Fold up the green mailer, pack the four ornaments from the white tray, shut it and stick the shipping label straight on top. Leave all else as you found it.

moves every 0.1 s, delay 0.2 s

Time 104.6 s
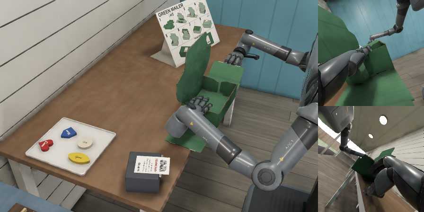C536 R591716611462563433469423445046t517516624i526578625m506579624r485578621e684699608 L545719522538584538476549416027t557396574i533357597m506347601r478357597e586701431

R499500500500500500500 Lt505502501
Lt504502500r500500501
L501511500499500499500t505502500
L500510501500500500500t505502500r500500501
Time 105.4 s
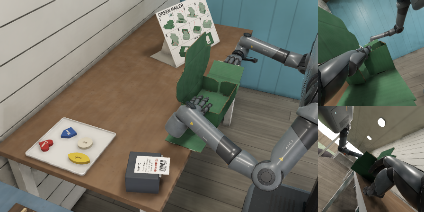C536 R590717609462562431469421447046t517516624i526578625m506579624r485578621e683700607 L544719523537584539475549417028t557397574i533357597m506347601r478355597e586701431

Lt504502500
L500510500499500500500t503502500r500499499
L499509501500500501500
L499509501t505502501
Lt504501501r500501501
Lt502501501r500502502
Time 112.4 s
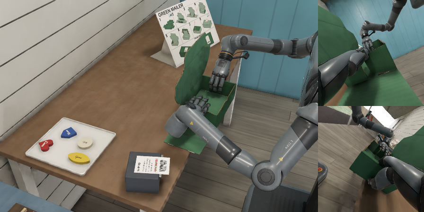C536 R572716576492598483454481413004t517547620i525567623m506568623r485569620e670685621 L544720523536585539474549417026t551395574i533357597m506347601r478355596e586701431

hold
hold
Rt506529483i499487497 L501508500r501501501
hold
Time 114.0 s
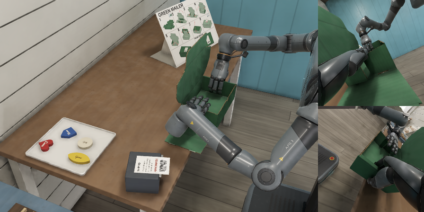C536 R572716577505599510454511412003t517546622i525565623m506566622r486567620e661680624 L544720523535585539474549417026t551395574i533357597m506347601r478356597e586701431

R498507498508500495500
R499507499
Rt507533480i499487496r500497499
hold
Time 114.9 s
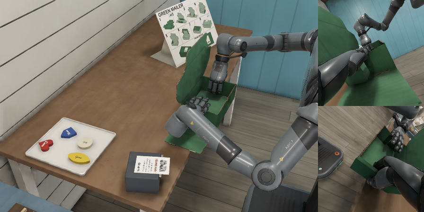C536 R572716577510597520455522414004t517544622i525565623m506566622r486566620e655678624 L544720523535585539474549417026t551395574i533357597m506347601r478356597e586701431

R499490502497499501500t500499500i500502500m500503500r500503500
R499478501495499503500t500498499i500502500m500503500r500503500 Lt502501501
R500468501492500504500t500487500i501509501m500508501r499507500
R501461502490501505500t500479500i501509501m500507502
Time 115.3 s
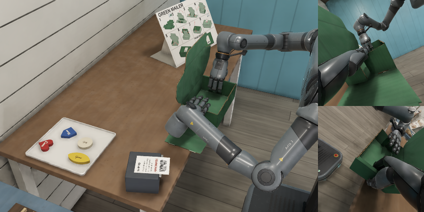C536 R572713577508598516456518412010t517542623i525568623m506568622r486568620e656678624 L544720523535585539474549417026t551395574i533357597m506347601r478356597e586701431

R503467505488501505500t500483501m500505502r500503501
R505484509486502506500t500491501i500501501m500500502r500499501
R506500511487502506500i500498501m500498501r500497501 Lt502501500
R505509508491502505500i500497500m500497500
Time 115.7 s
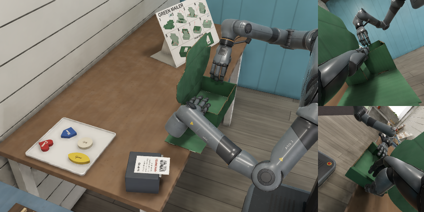C536 R573698578500600499454499411036t517523623i526576624m506575624r485574621e660675626 L544720523536585539474549417026t551395574i533357597m506347601r478356597e586701431

R502514504495501502500i500496500m500496500
R500516501i500496500 Lt502500500
R499516501500500499500
R499515501 Lr501500500
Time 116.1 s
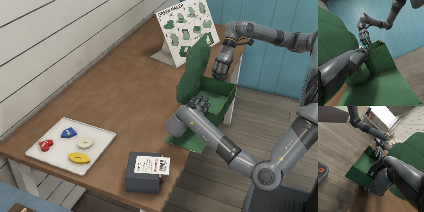C536 R575700580493599487452485413033t516522624i526573625m506572623r485571621e670679625 L544720523536585539474549417026t550395574i533357597m506347601r478356597e586701431

hold
R500513503m500500504
Lt502501500
Lt503501500
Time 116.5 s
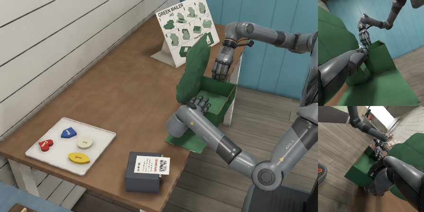C536 R574701579491599486452484414031t516522624i526571625m506570622r485571621e671680625 L544720523536585539474549417026t552395574i533357597m506347601r478356597e586701431

Rm500500504
Lt503501500
Lt503501500r501500501
Rm500501504 Lr501500501
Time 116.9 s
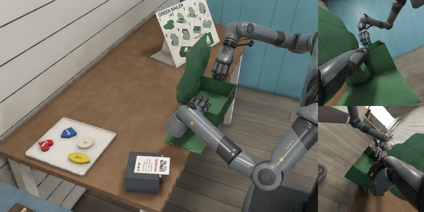C536 R574701579491599486453483414031t516523624i526571625m506570623r485571621e671680625 L544720523536585539474549417026t552395574i533357597m506347601r478356597e586701431

Lt504501500r501500501
Lr501502502
Lr501503503
R500507502t500495500i501506500m500508504r499506500 Lt505502500r501500500
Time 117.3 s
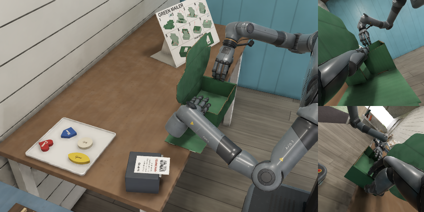C536 R574701579491599486453483414031t516523624i526570625m506570624r485571621e671680625 L544720523535585539474549417026t552395574i533357597m506347601r478355597e586701431

R499495502502501496500t500489500i501511500m500516504r499511500 Lt506503499r500497497
R495490495502505496500t500484500i502516500m500519502r499514500 Lr500496495
R488490485503511497500t500486500i501513500m500518499r499513500 Lr500497496
R485494478504515496500m500507497 L501508498t508503500r501500500
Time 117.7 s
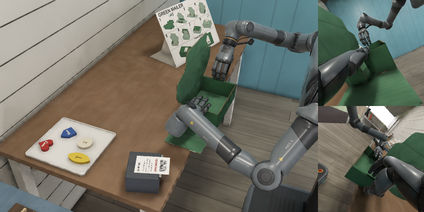C536 R574699580493599487451485414047t516516624i526578625m506580628r485578621e670679625 L544720523535585539474549417027t553396574i533357597m506347601r478357599e586701431

R484498476504516496500m500500498 Lt504501501r500498498
R483501477503517497500m500497498 Lt508503501r501499498
R483501478503517498500 Lt500500501r501500499
R484501477503517498500 Lt502501501r501503502
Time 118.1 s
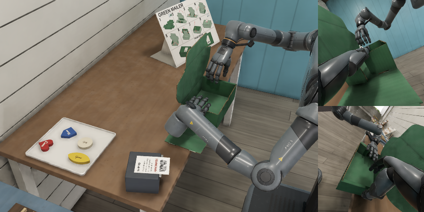C536 R568697571497600494432493427068t516505624i527588625m506590625r484589621e664678626 L544720523536585539474549416027t555396573i533357597m506347601r478354596e586701431

R484503477503518497500 L501509500t501500500r501503502
R485513480502515498500 Lt499500500r500498496
R489529486502511499500 Lr500496494
R493539492501506499500 Lr500495492
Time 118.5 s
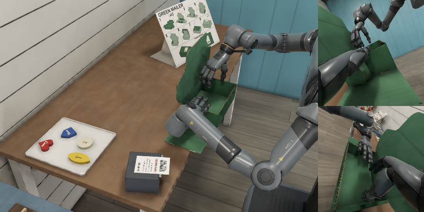C536 R562698561500600499416499446068t516504624i527588625m506589624r484589621e653679623 L544720523536585539474549417027t554396574i533357597m506347601r479359601e586701431

R497542497 Lt501500500r500497493
R499536500 Lr500497494
R500526500 Lr501500497
R499518500 Lr501499496
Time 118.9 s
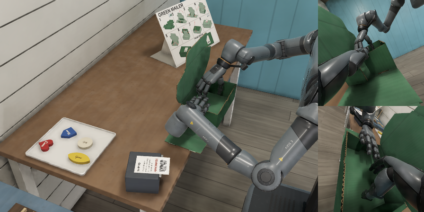C536 R560714558501600500412501453068t516504624i527588625m506589624r484589621e652685619 L544720523535585539474549417026t551395574i533357597m506347601r478355596e586701431

R499515500 Lr501500498
R500512501 Lr501499499
R500513501t501503500i500498500m500500501 Lr501500500
Rt501508500i500495500m500499500 Lt502501501r501500501
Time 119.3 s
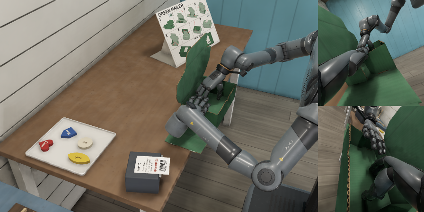C536 R559719558500600500412500453068t516503624i527588625m506588624r484589621e654688618 L544720523536585539474549417026t551395574i533357597m506347601r478355592e586701431

Rt501511500i500494500m500498500 Lr501501502
Rt501509500i500496500m500499500 Lr501500502
Rt501507500i500498500m500500501 L502505501499500497500r501501503
Rt501506500 L507500503498499496500r501501503
Rt501505501m500501501 L504491501498499496500r501501502
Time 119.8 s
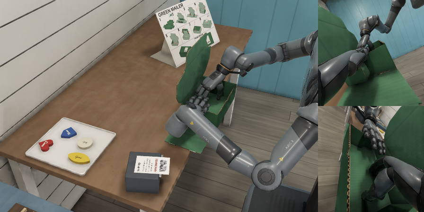C536 R559719558500600500412500453068t516503623i527588625m506587624r484589621e654688618 L544720523536585539475549417026t551395574i533357597m506347601r478354593e586701431

Ri500500501 L495480497r501501502
Rt501505501 L483479494t504501500
Rt501504500 L474487491t505501500
L475495484t505501499
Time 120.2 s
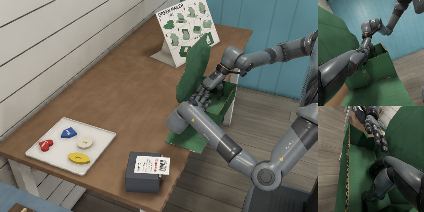C536 R559719558499600500412499453068t516502623i527587625m506587624r484589621e654688618 L544714522539584537477548415027t552396575i533357597m506347601r478356596e585700430

Rt501507500i500498499 L481498476
Rm500501500 L488501464
Rt501506501i500499500 L495503454
Rt500505501 L499505448499499502500
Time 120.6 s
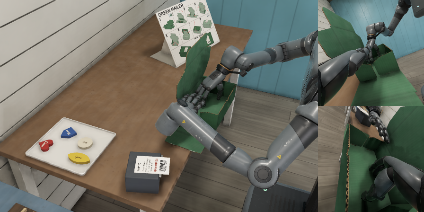C536 R559719558499600499412499453068t516502623i527587625m506587624r484589621e654688618 L536711513539584537477548415028t558397574i533357597m506347601r478356597e581696430

Ri500501501m500501501 L500505447498497505500
Rt501504501i500501500 L500506447497495509500
L500508448496494512500
L501511449496493513500
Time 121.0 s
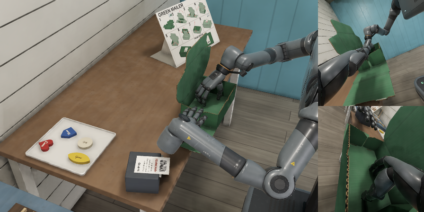C536 R559719558499600500412499453068t516502623i527587625m506587624r484589621e654688618 L535713490532587538478546414028t558397574i533357597m506347601r478356597e588695419

L502514450499493513500
L504522456505493510500
R501513502500501499500 L507530466511495505500
Rt501505500 L508535475516496502500
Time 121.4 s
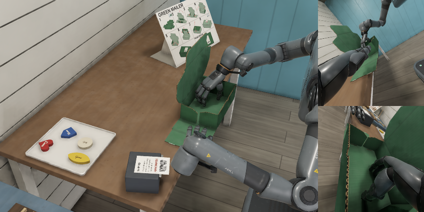C536 R559719558500600500412500453068t516503624i527587625m506587624r484589621e654688618 L536718468510592539479540411028t558397574i533357597m506347601r478356597e604693407

Rt501505500 L509536480517497501500
L508539484516498501500
L506544488515498500500e501512514
Rt501504500 L503544496510499500500e494509514
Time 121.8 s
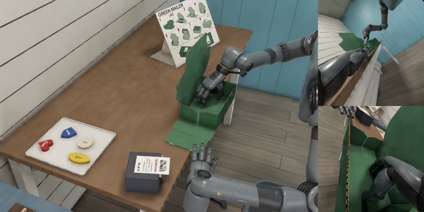C536 R559719558499600500412499453068t516503623i527587625m506587624r484589621e654688618 L540732457504580560482560422028t558397574i533357597m506347601r478356597e616699408

L500539503e490507513
L498527505500500500500e492505509
L498512504
Rt501503501
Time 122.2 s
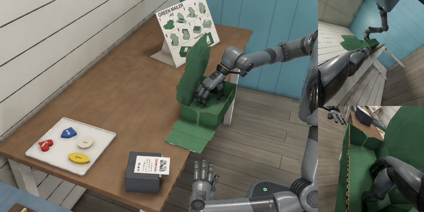C536 R559719558499600500412499453068t516502623i527587625m506587624r484589621e654688618 L541749457502571570482569430028t558397574i533357597m506347601r478356597e614704415

Ri500501500 L499500500
hold
hold
L502500515
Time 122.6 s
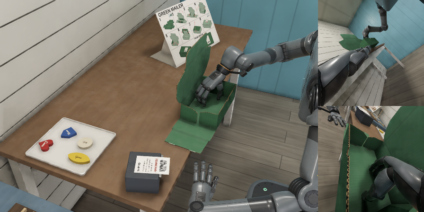C536 R559719558499600500412499453068t516502623i527587625m506587624r484589621e654688618 L541750457502571570482569430028t558397574i533357597m506347601r478356597e613704416

L506499529
L509498535
L507493533499500499500
L500478520497499498500
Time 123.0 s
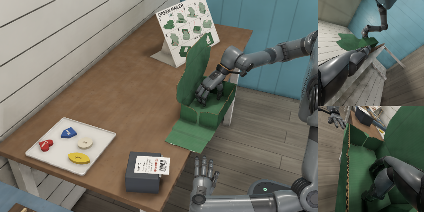C536 R559719558500600500412500453068t516502623i527587625m506587624r484589621e654688618 L543750465502572570482569430028t558397574i533357597m506347601r478356597e616706417

L491463505494499498500
L486457500493499497500m500501502
L484458504492498496500e489487485
L483459511492498496500
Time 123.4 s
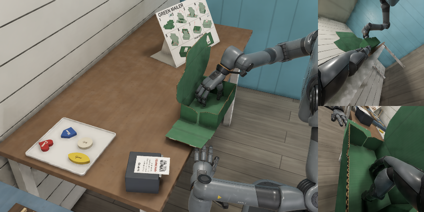C536 R559719558500600500412500453068t516502623i527587625m506587624r484589621e654688618 L542738471504576564485564425027t558397574i533357597m506348602r478356597e619706416

L483461518492499497500m500497497
L486464525493502498500m500497496
L490466530494507500500i500499499m500497496
L492470535495512501500m500497497
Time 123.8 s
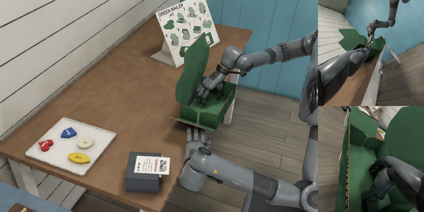C536 R559719558500600500412500453068t516502623i527587625m506587624r484589621e654688618 L536721476507584554489554417027t558397574i533358597m506349603r478356597e613700411

L494475538495515501500
L495481537495514501500m500498498
L497487532496512501500m500500499
L498494519498507501500m500502502
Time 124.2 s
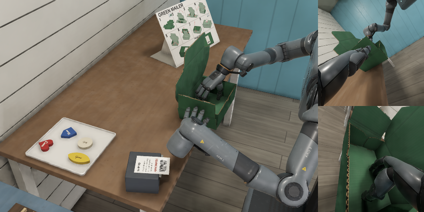C536 R559719558500600500412500453068t516502623i527587625m506587624r484589621e654688618 L534708491515588545473547416029t558397574i533357596m506346600r478356597e597696414

Lm500499498
L499501501
Lm500496494
Lm500496494
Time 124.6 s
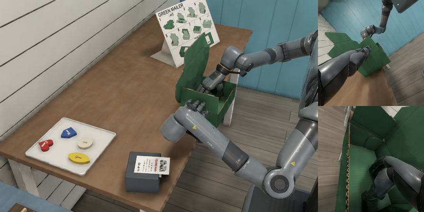C536 R559719558500600500412500453068t516502623i527587625m506587624r484589621e654688618 L533706497517590541465544417027t558397574i533357596m506349604r478356597e588694418

Lm500496494
L498502502m500496493
Lm500496493
Lm500497493
hold
Lm500500497
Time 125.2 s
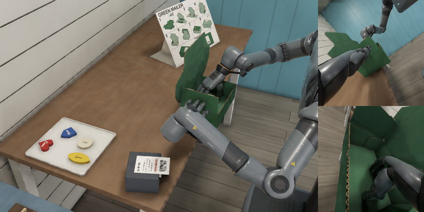C536 R559719558500600500412500453068t516502623i527587625m506587624r484589621e654688618 L533706497517590541465544417028t558397574i533357596m506347602r478356597e588694419

Lm500501498
Lm500500497
Lt503502501i500502502m500502504
L499501501t518519512i499510511m500503506r500502503
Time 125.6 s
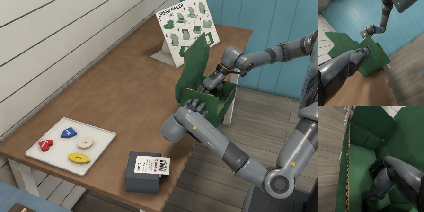C536 R559719558500600500412500453068t516502623i527587625m506587624r484589621e654688618 L533706497517590541465544417029t558397574i533357596m506346598r478356597e588694419

Lt522547530i497522520m500519519r501511511
Lt501575544i497529522m500530521r502518516
Lt458591540i497528517m500541520r503532520
Lt443574522
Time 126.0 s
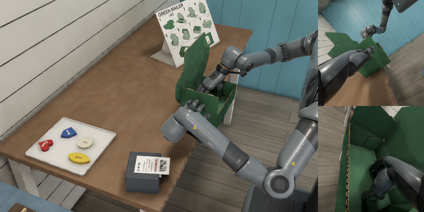C536 R559719558500600500412500453068t516502623i527587625m506587624r484589621e654688618 L533706497517590541465544418038t574413584i532366606m506351604r478359600e588694419

Lt456545505m500519505r502518508
Lt480521497m500509502
Lt489508498
hold
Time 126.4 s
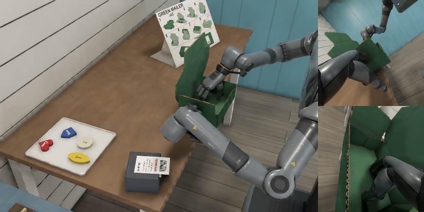C536 R559719558500600500412500453068t516502623i527587625m506587624r484589621e654688618 L533706497517590541465544417096t528505624i529393623m506392624r482390620e588694419

L499500502t495496501i499507502m500503500r500503500
L500494507499501500500t498490501i499513501m500506499r501508500
L502487512499502500500t499486501i498516501m500510499r501512500
L503482515499502500500t500487500i499512500m500511499r501511500
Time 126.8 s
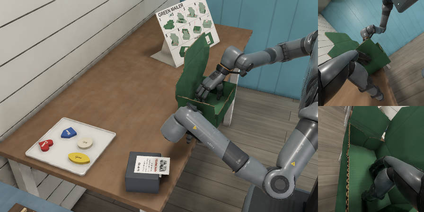C536 R559719558500600500412500453068t516502623i527587625m506587624r484589621e654688618 L534706497517590541465544417096t518512622i529395623m506398625r482393621e588694419

L504481516499502500500t500489500i499512500m500512500r501512500
L504483517t500488500i499512500m500512500r501512500
L505485518500501500500t500494500i500502500m500501500r501511500
L507490520500501500500t501481499i499508500m500503500r501510500
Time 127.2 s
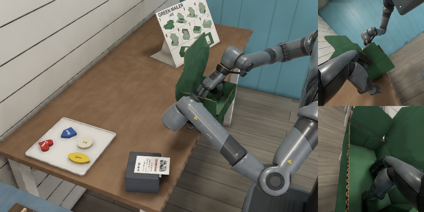C536 R559719558500600500412500453068t516502623i527587625m506587624r484589621e654688618 L535699503518590539463543418067t517496623i527413625m506412624r483407621e584693420

L509496522t502468494i499516498m500507499
L508502522503500499500t503457487i498524495m500513497
L508508521505500497500t499509501i500497500m500502500
L507515519507500496500
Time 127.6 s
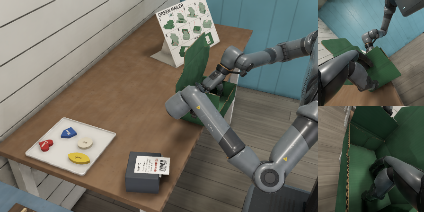C536 R559719558500600500412500453068t516502623i527587625m506587624r484589621e654688618 L539694511518591538462542418037t518476623i526425624m506420624r484420621e582692423

L507519516507500497500m500492503
L508521516501500500500i501492501
L508521516493500503500i501492501
L506519512488500505500i500497501
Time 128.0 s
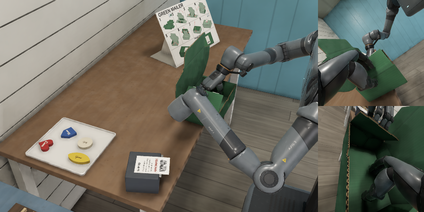C536 R559719558499600500412500453068t516502623i527587625m506587624r484589621e654688618 L543698519522586547464552423040t517481624i526427624m506423624r485421621e585698427

L504517508485500506500i500500501
L502515505484500507500i500501500
L501513504484500508500
L500513502485500507500i500501499m500502500
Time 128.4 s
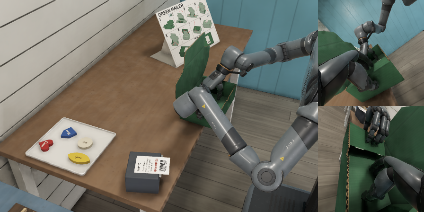C536 R559719558500600500412500453068t516502623i527587625m506587624r484589621e654688618 L546706524516593533461537416049t517485624i527420625m506419625r485421621e583697428

L499513501485500507500
R501513501500500499500 L499509500490500505500
Li500501500m500502499
hold
